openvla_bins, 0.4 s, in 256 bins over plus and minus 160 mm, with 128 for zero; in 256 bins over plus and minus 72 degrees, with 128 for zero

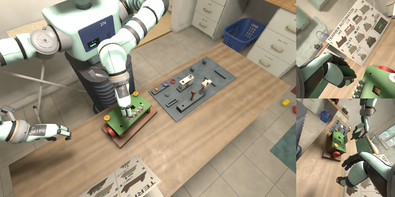R -304 135 525, 1 54 84, 98 -18 10, 29, tips 12 18 104, 20 60 105, 5 60 105. L -82 44 552, 1 54 84, -38 -78 50, 22, tips 13 -23 104, 20 -58 105, 5 -58 105. Base. Camera 699, -1 -54 -84

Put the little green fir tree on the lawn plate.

128 128 128 128 128 128 93 128 128 128 128 128 128 128 128 128 106 162 160 128 131 133 24 128 130 129 128 127 128 128 127 128 128 128 128
